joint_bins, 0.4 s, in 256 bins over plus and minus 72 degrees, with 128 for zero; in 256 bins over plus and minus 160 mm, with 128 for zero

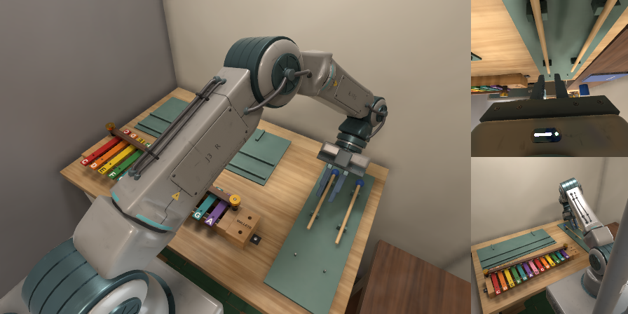R joints 6 60 -23 70 2 94 -27, 508 -202 892, -71 1 -70, 0 -100 -1, 20. Torso joints 518. Camera 67 -213 1436, 58 36 -73, 53 -85 1

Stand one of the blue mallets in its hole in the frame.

128 130 129 128 128 126 128 46 128
